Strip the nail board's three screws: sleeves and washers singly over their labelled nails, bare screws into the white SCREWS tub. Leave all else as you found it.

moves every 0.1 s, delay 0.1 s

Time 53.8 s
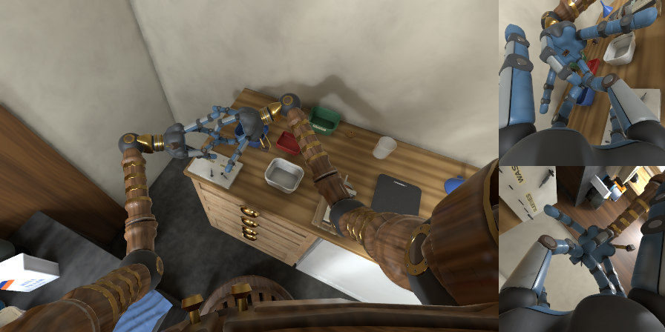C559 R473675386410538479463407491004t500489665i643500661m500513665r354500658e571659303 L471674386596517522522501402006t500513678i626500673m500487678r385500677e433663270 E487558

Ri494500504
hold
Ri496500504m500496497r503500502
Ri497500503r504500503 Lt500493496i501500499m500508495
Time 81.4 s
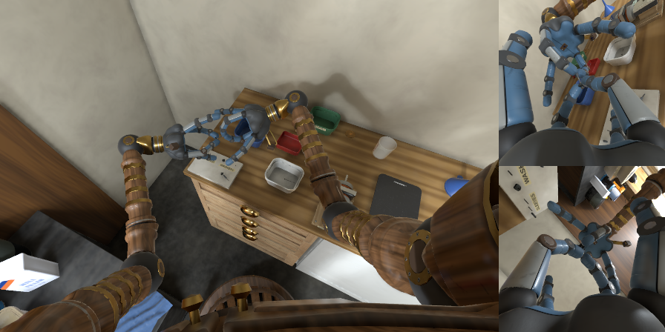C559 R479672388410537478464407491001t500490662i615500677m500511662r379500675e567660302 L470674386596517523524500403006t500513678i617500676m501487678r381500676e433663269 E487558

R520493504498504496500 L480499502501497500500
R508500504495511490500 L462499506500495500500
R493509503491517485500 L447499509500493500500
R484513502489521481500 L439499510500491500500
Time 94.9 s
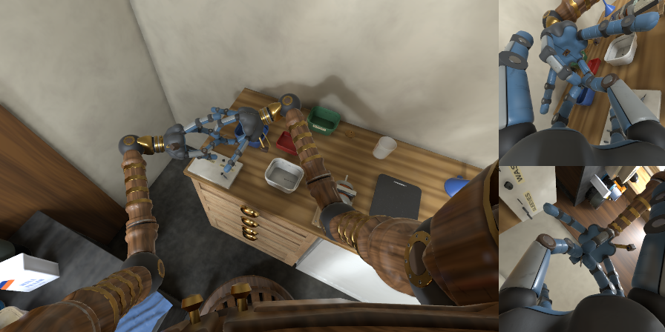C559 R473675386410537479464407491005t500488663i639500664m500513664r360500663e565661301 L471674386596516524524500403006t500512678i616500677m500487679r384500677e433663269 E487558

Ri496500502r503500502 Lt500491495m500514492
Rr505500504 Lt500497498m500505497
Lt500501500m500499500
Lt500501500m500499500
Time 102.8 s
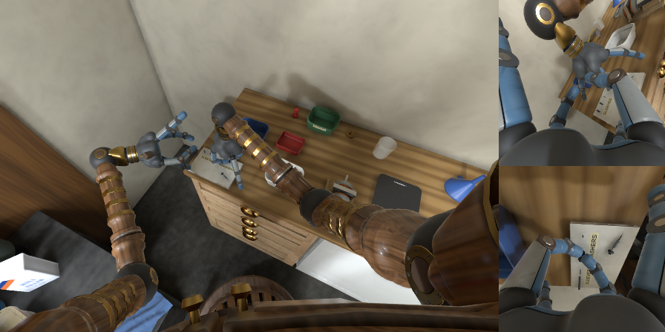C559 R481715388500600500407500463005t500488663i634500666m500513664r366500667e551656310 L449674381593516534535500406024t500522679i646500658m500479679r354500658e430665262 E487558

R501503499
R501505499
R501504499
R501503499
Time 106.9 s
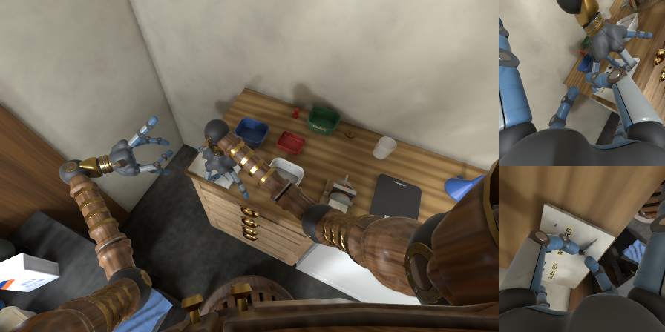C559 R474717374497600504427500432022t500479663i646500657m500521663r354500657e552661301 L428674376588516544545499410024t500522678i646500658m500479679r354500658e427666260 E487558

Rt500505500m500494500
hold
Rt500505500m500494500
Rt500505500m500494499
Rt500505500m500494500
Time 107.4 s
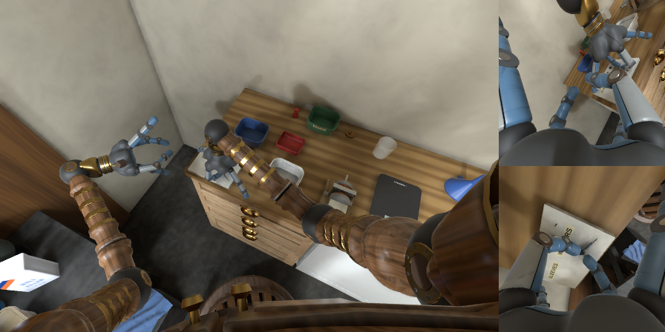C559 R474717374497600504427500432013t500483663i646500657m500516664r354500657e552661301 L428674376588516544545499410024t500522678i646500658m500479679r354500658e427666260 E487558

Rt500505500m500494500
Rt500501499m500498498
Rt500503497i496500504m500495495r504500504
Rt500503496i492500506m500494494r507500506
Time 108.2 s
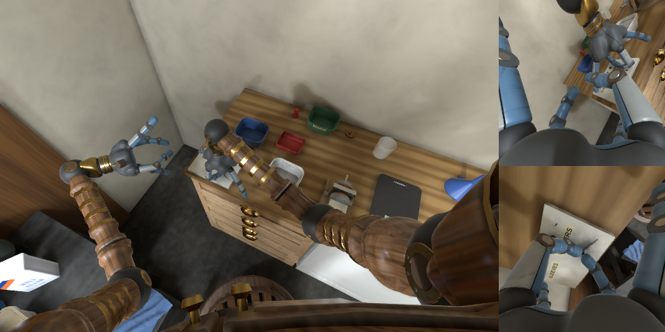C559 R474717374497600504427500432005t500487663i637500664m500512663r363500664e552661301 L428674376588516544545499410024t500522678i646500658m500479679r354500658e427666260 E487558

R501499499i492500505r508500505
R501496499i492500505r508500505
R501489499500496500500i493500504r507500504
R500480498501488500500i494500503r506500504
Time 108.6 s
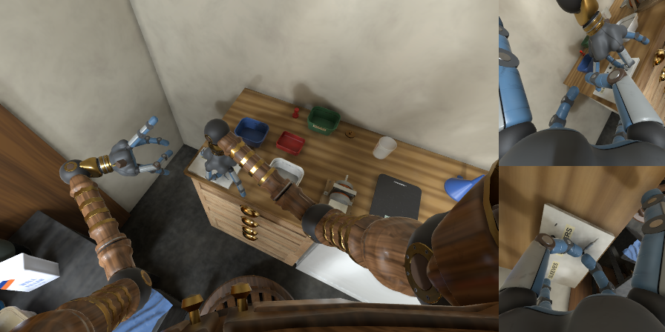C559 R474717374497600504427500432005t500487663i627500671m500512663r373500671e552661301 L428674376588516544545499410024t500522678i646500658m500479679r354500658e427666260 E487558

R500478497500477500500
R500482495500467500500
R500488494500461500500
R500494495500459500500
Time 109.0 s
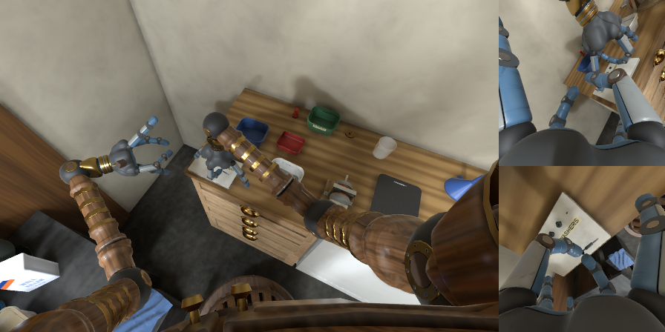C559 R474708373496600503454501411005t500487663i621500674m500512663r378500675e554660304 L428674376588516544544499410024t500522678i646500658m500479679r354500658e427666260 E487558

R499499494499459500500
R499501494499459500500e510491517
R499506494501462497500
R499515495503467493500
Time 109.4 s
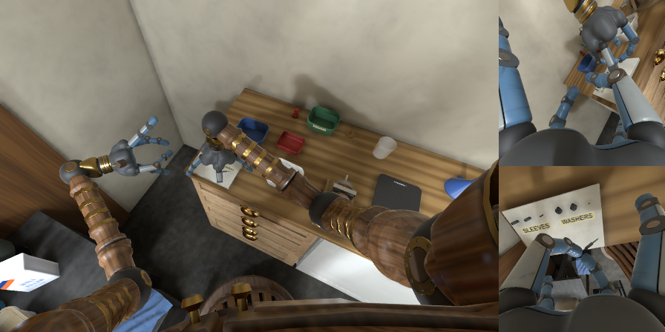C559 R473707370495600500517500401005t500487663i621500674m500512663r378500675e558657309 L428674376588516544545499410024t500522678i646500658m500479679r354500658e427666260 E487558

R499519495503475492500 L501499499
R500516497503486494500
R500511498502494497500
R501506498
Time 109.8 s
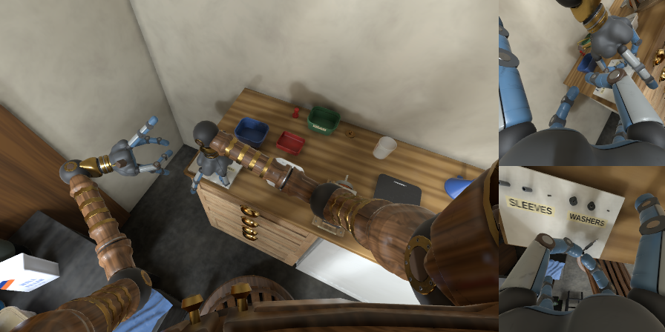C559 R473715369506600504553500415005t500487663i621500674m500512663r378500675e558654314 L428674376588516544545499410024t500522678i646500658m500479679r354500658e427666260 E487558

R501503499
hold
hold
hold
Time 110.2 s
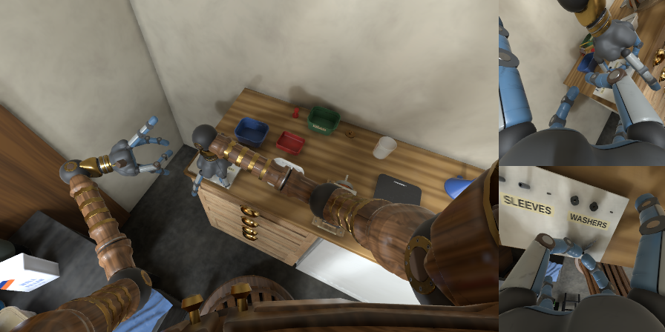C559 R472717369507600504555500416005t500487663i621500674m500512663r378500675e558654314 L428674376588516544545499410024t500522678i646500658m500479679r354500658e427666260 E487558

Rt500502499m500497498
Rt500499500m500499500
Rm500501500
Rt500498500m500502500
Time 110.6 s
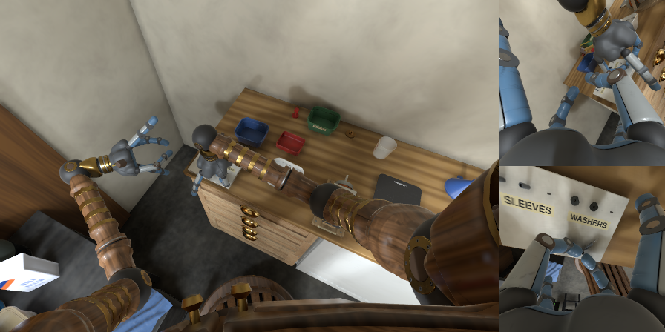C559 R472717369507600504555500416005t500487663i621500674m500512663r378500675e558654314 L428674376588516544545499410024t500522678i646500658m500479679r354500658e427666260 E487558

R501499499t500497500i502500499m500504500r498500499
Rt500494500i509500495m500507500r491500495
Ri514500492m500507500r485500490
Ri515500491r483500488
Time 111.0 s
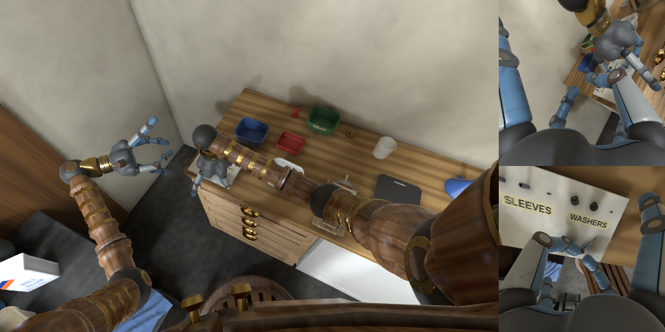C559 R472717369507600504555500416015t500482663i627500671m500517663r373500672e558654313 L428674376588516544545499410024t500522678i646500658m500479679r354500658e427666260 E487558

Ri513500491m500502500r487500490
Ri510500492r491500492
Rr494500495
Ri504500496
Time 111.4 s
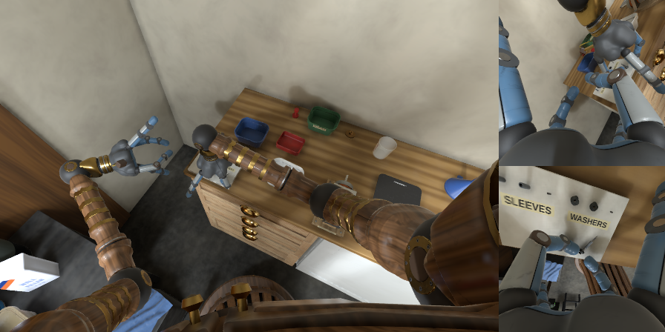C559 R472717369507600504555500416020t500480663i643500660m500520663r357500660e558654313 L428674376588516544545499410024t500522678i646500658m500479679r354500658e427666260 E487558

R501498499
R501495499
R502489500499501501500
R504481501498503501500
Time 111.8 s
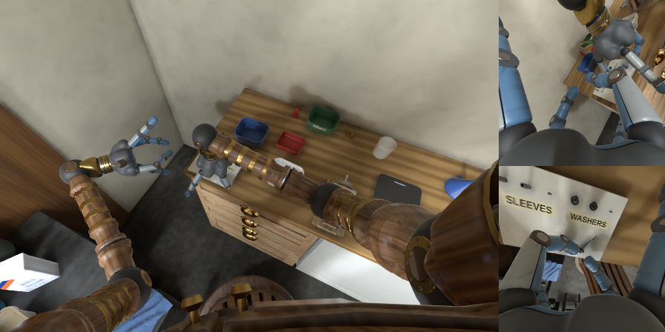C559 R473715369506600504554500416020t500480663i645500658m500520663r354500658e558654314 L428674376588516544545499410024t500522678i646500658m500479679r354500658e427666260 E487558

R508476505494509503500
R515474510487517506500
R520473514483522508500e510487518 L506502498500499502500
R521473515481524508500e518483523 L513507497498499504500
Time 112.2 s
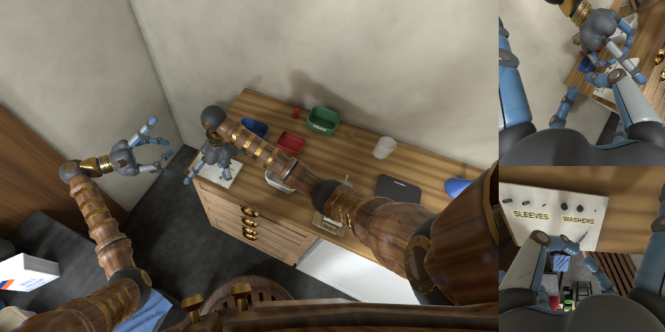C559 R477705372499600490538491408020t500480663i646500657m500520663r354500658e560653316 L428674376588516544545500411024t500522678i646500658m500479679r354500658e427666260 E487558

R523473516481525508500e523481524 L525514494496498508500
R523473515481525509500e528481522 L539523490493497512500
R524472514480526509500e531481519 L548529486492497514500
R524473514480526509500e532481515 L550530486492496515500
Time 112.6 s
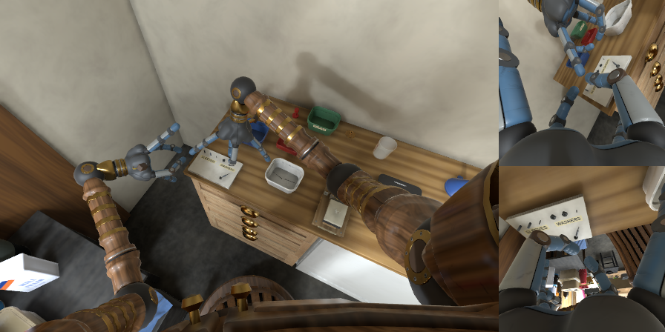C560 R485693378478592467504468406020t500480663i646500657m500520663r354500658e570646324 L441684372583533545548499412024t500522678i646500658m500479679r354500658e431668251 E487558

R523473515480525510500e528486507 L550530487491496516500
R523474515480525510500e519496498 L549531487491496516500
R523475514480526509500e513504492 L544531488492497514500
R522475512481526509500e511507488 L536529490494497512500
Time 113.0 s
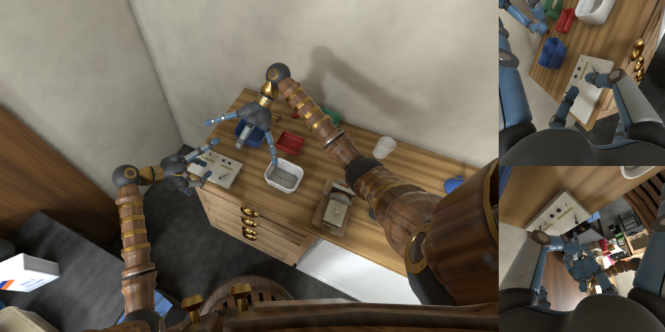C559 R494681384450575457476440424020t500480663i646500657m500520663r354500658e581641326 L462699367570557543553499415024t500522678i646500658m500479679r354500658e437671237 E487558

R521475512481525509500 L524523493496498508500
R521474512481525509500 L511514496
R521475512481525509500 L502508498500500501500
R520475511481525509500
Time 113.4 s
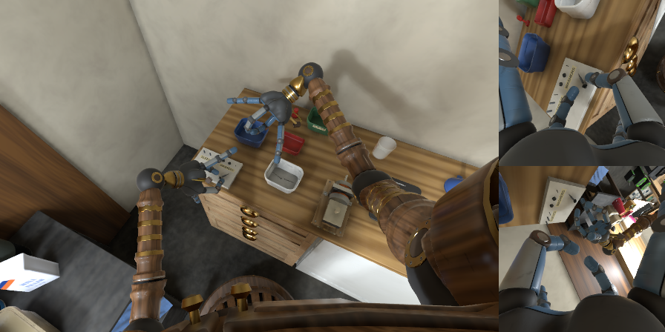C559 R503669391425555463462418457020t500480663i646500657m500520663r354500658e586646319 L471708365563566541554500416024t500522678i646500658m500479679r354500658e439671232 E487558

R517478509483522508500
R513483506487517506500
R508489504492510504500
R502495501497504502500
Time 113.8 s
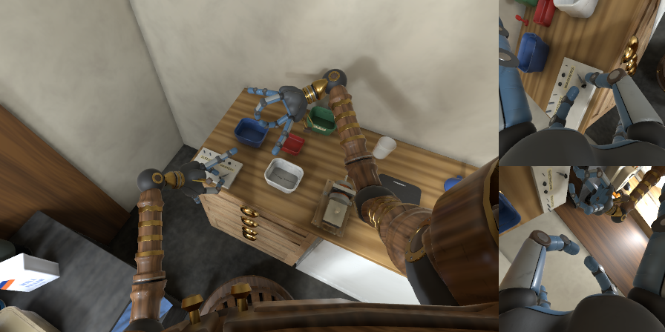C559 R510660395411539477462408489020t500480663i646500657m500520663r354500658e587652310 L471709365563566541554501416024t500522678i646500658m500479679r354500658e439671232 E487558

hold
hold
R500499498
hold
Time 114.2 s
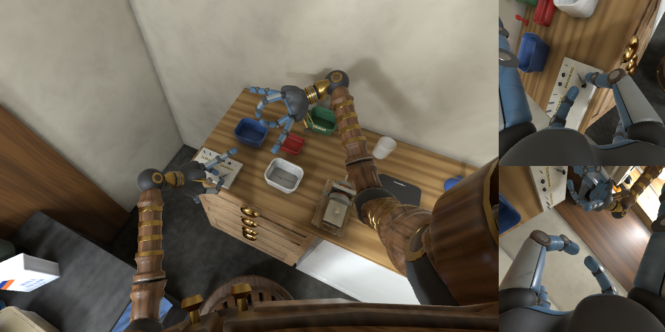C559 R510659396410538478463407491020t500480663i646500657m500520663r354500658e587652309 L471709365563566541554501416024t500522678i646500658m500479679r354500658e439671232 E487558

hold
hold
R498499499
R497499498 L498500498
R497499498
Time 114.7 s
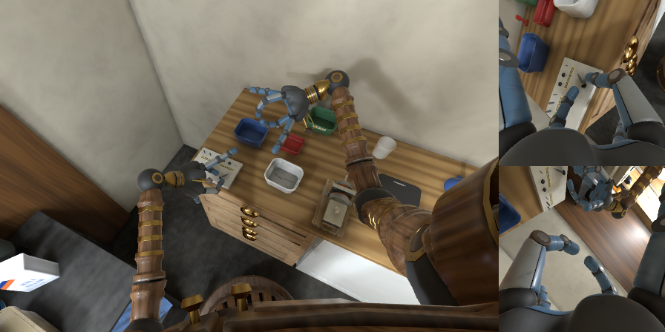C559 R510659396410538478463407491020t500480663i646500657m500520663r354500658e587652309 L471709365563566541554501416024t500522678i646500658m500479679r354500658e439671232 E487558

L498499499
hold
hold
L500502501
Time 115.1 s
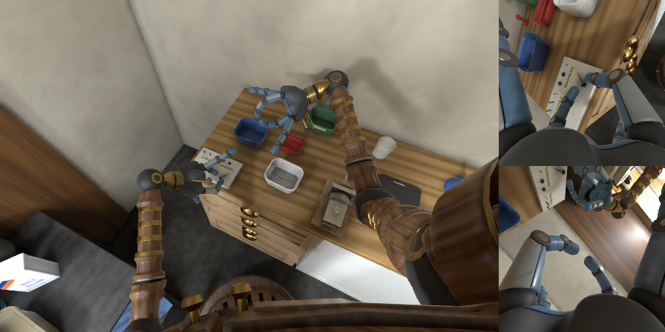C559 R510659396410538478463407491020t500480663i646500657m500520663r354500658e587652309 L470709365563566541554501416024t500522678i646500658m500479679r354500658e439671232 E487558

L500505504500499500500
L501508507
L501510508
L500510505
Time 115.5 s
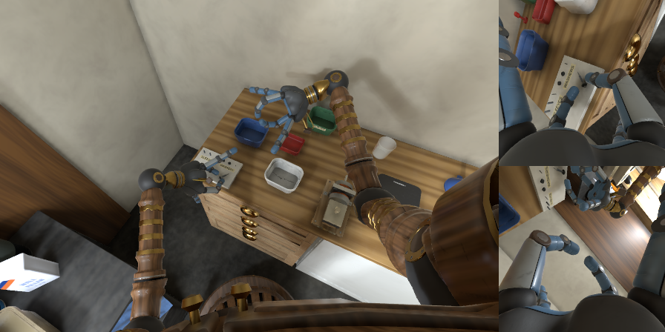C559 R510659396410538478463407491020t500480663i646500657m500520663r354500658e587652309 L471711367562566542555500416024t500522678i646500658m500479679r354500658e439671234 E487558

L499508501
L499505499
L499503499
hold
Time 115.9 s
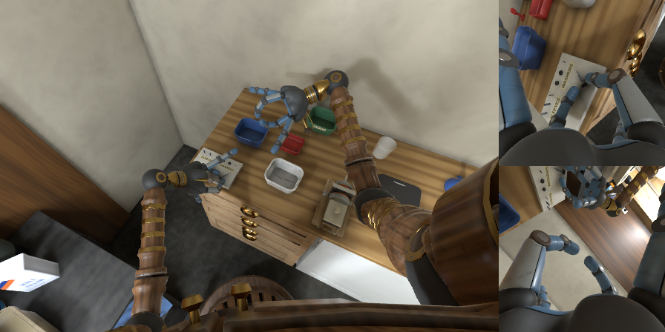C559 R510659395410538478463407491020t500480663i646500657m500520663r354500658e587652309 L471715369563566542555501416024t500522678i646500658m500479679r354500658e439671235 E487558

hold
Lt500498501m500504500
Lt500496501m500506500
Lt500495500
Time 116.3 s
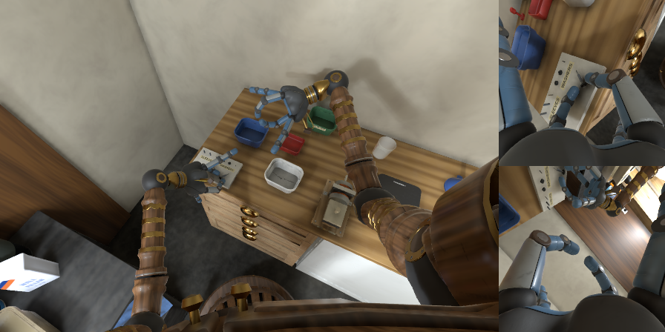C559 R510659396410538478463407491020t500480663i646500657m500520663r354500658e587652309 L471716369563566542555501417021t500521679i646500658m500480679r354500658e439671235 E487558

Lt500494499m500506499
Lt500493499m500506499
Lm500506500
Lt500498499m500501499
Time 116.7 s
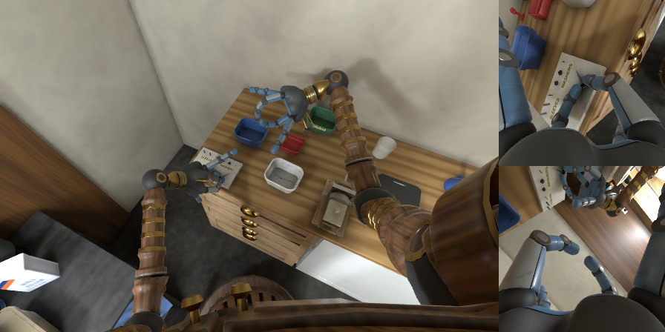C559 R510659396410538478463407491020t500480663i646500657m500520663r354500658e587652309 L471716369563566542555500416010t500516680i646500658m500486679r354500658e438671236 E487558

Lt500496497i499500500m500506496r501500500
Lt500493495i496500503m500510493r504500503
Lt500491495i492500506m500512493r508500506
Lt500493496i492500506m500509495r508500506
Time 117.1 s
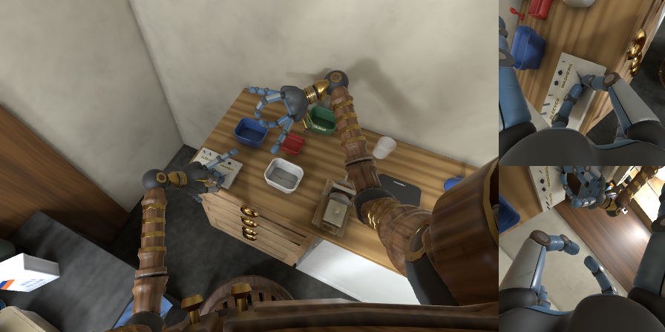C559 R510659396410538478463407491020t500480663i646500657m500520663r354500658e587652309 L471716369563566542555500417007t500515679i643500660m500488678r357500660e438671235 E487558

Lt500494497i492500506m500507496r508500506
Li492500506m500506497r508500506
Li492500505m500508496r508500505
Lt500493496i492500505m500509495r508500505
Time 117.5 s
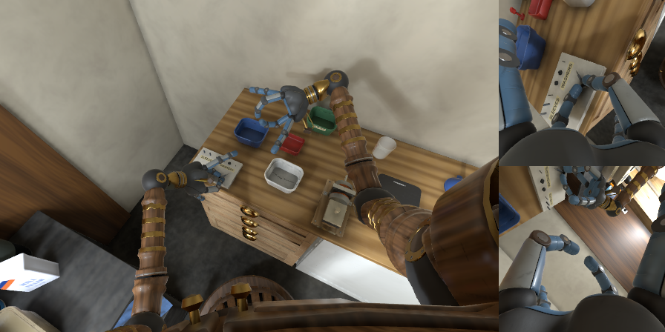C559 R510659396410538478463407491020t500480663i646500657m500520663r354500658e587652309 L471716369562566542555500417008t500515679i633500668m500488678r367500668e438671235 E487558

Rt500503500m500497500 Li492500505r508500505
Rt500502498i499500501m500497498r501500501 L500497498i492500505r508500505
Rt500502500i501500500m500498500r500500499 L500492498500500499500t500496498i491500504m500506497r509500504
Rm500499500 L499481499501502497500t500497499i497500501m500504498r503500501
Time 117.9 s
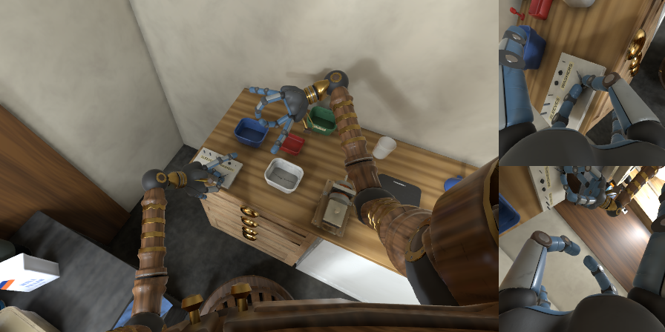C559 R510659396410538478463407491016t500482662i645500658m500518662r355500658e587652309 L471715368563566542555500417007t500514678i623500674m500488678r377500674e439671235 E487558

Rr499500499 L498469500503504494500i503500498r497500498
L498457500504507490500t500496498i506500497m500505497r494500497
L498448500506509487500t500495497m500507496
R497500498 L498447505507510485500t500494497i500500501m500508496r500500501
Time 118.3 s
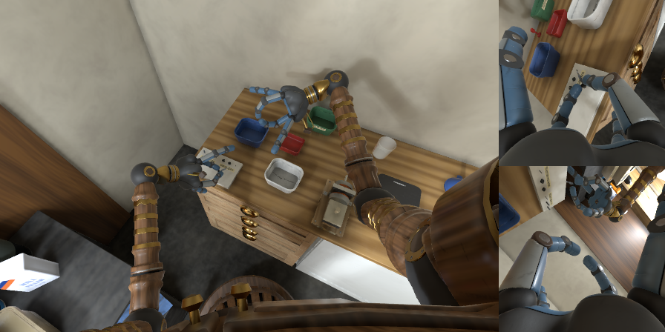C559 R510659396410538478463407491015t500483663i647500657m500517663r354500657e587652309 L471699369572556540549499413008t500515679i624500673m500487678r376500673e438671237 E487558

R492502497 L498451512507511483500i496500503m500509495r504500503
R477508494 L496460525507512482500t500493496i493500503m500510494r507500503
R464514490e488506497 L495470536508513481500t500492496i496500502m500511494r504500502
R463515490e489506496 L495479535507511484500t500493496i496500501m499509495r504500502
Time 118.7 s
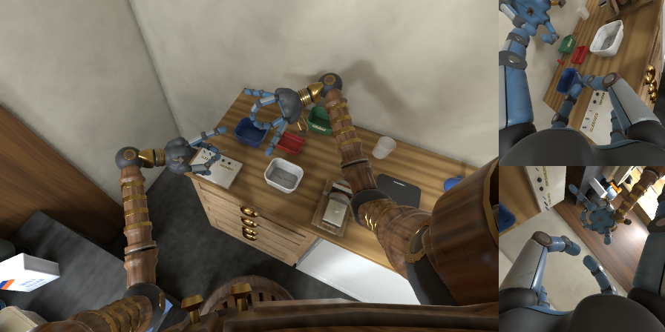C559 R502662394410538478463407491015t500483663i646500657m500517663r354500657e585653309 L470679377590532531533498406007t500514679i619500676m500488678r381500675e435669252 E487558

R471511492 L496485525505507489500t500494497i497500501m499508496r503500501
R484505493 L499491511503503494500t500497498i501500500m500504498r500500499
L500496501i506500497r494500497
Li508500496r491500496
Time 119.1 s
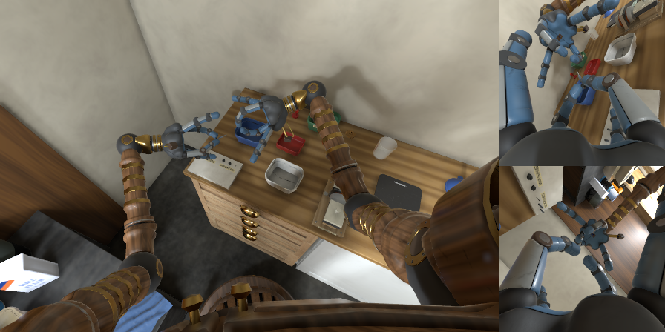C560 R493666391410538478463407491015t500483663i646500657m500517663r354500657e581656305 L470673385596516523523500403008t500515679i618500676m500487679r383500676e433663268 E487558

Li507500496m500505497r492500496
hold
hold
R499500500 L499500500i503500499r498500499
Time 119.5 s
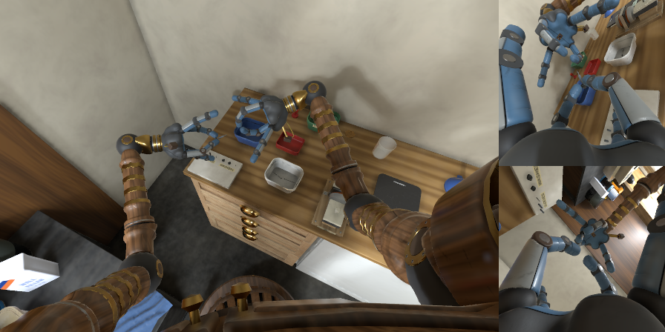C559 R493666391410538478463407491015t500483663i646500657m500517663r354500657e581656306 L470673386596517524524500403008t500515678i626500672m500487678r374500672e432663269 E487558

R500499500
hold
R500499498
hold
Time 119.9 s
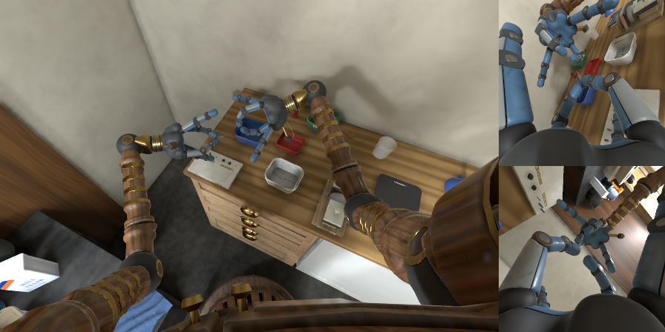C560 R493666392410538478463407491015t500483663i646500657m500517663r354500657e581655306 L470673386596517524524500403008t500515678i629500671m500487678r372500671e432663269 E487558

hold
R494501497 Lt500495498m500507497r501500501
R489504496 Li498500501m500508496r504500502
R484506494 Li497500502r506500503
